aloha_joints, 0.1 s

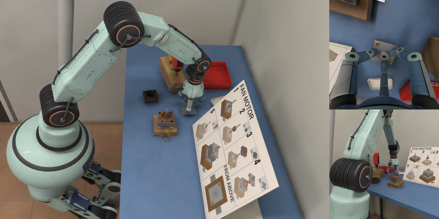R joints -28 23 101 -6 48 -54, 418 227 32, -1 0 -100, 8 100 0, 32, tips 0 -24 146, 20 12 146, -21 12 146. Torso joints 198. Base. Camera 356 -683 998, -3 67 -74, 99 12 7
[-0.482, 0.398, 1.755, -0.109, 0.838, -0.937, 0.22, 0.000, -0.024, 0.146, 0.020, 0.012, 0.146, -0.021, 0.012, 0.146, 0.198, 0.000, 0.000, 0.000]

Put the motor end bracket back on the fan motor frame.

[-0.483, 0.398, 1.756, -0.110, 0.837, -0.936, 0.22, 0.000, -0.022, 0.146, 0.019, 0.011, 0.146, -0.019, 0.011, 0.146, 0.198, 0.000, 0.000, 0.000]
